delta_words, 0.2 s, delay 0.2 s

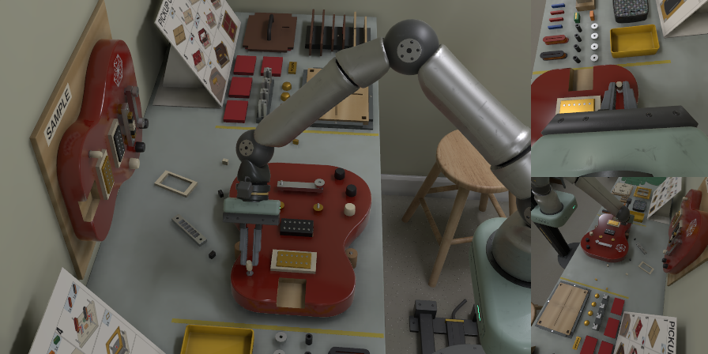R -53 1113 886, -6 73 -68, -100 0 9, 12. Base. Camera 1207, -1 70 71, 100 2 0

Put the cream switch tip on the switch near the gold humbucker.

R down 10 close 12 B500500500
